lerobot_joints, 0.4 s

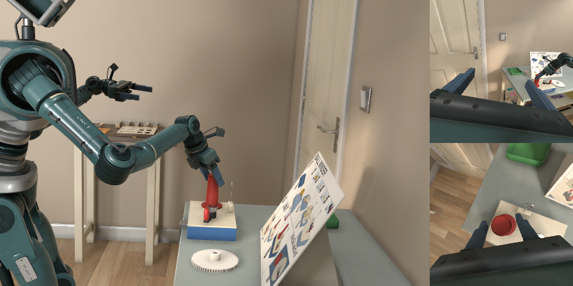R joints 44 34 -47 96 -139 74 26, 574 -166 934, 50 17 -85, 31 -95 -1, 60. L joints -16 36 35 132 -88 49 -43, 421 307 1146, 83 -55 -7, -55 -82 -17, 110. Torso joints 458. Base. Camera 119 -1556 1363, 30 93 -21, 95 -30 5
{"right_j1.pos": 44.0, "right_j2.pos": 34.0, "right_j3.pos": -47.4, "right_j4.pos": 95.7, "right_j5.pos": -139.3, "right_j6.pos": 74.5, "right_j7.pos": 25.5, "right_grip.pos": 55, "left_j1.pos": -16.1, "left_j2.pos": 35.7, "left_j3.pos": 35.1, "left_j4.pos": 131.9, "left_j5.pos": -88.1, "left_j6.pos": 49.4, "left_j7.pos": -42.6, "left_grip.pos": 100, "t1.pos": 458.3, "forward.pos": 0.0, "left.pos": 0.0, "turn_left.pos": 0.0}

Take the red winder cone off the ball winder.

{"right_j1.pos": 42.1, "right_j2.pos": 32.6, "right_j3.pos": -48.6, "right_j4.pos": 91.5, "right_j5.pos": -141.2, "right_j6.pos": 69.6, "right_j7.pos": 24.4, "right_grip.pos": 55, "left_j1.pos": -16.1, "left_j2.pos": 35.7, "left_j3.pos": 35.1, "left_j4.pos": 131.9, "left_j5.pos": -88.1, "left_j6.pos": 49.4, "left_j7.pos": -42.6, "left_grip.pos": 100, "t1.pos": 458.3, "forward.pos": 0.0, "left.pos": 0.0, "turn_left.pos": 0.0}
